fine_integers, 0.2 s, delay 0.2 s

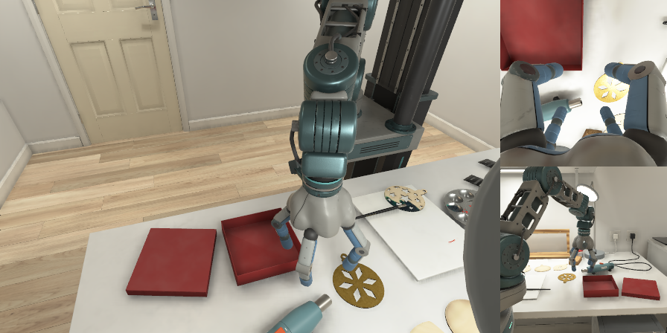R 395 498 844, -6 4 -100, -72 69 8, 95, tips 0 -56 157, 57 0 157, 0 57 158, -58 0 158. Camera 604 783 1287, -22 -77 -59, -96 28 -1
39502,49836,84352,12163,-28487,-996,9483,0,-5646,15740,5724,0,15750,0,5737,15771,-5845,0,15793

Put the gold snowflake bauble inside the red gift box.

32173,53375,83668,10623,-29533,-67,9449,0,-5672,15739,5612,0,15747,0,5665,15770,-5685,0,15793
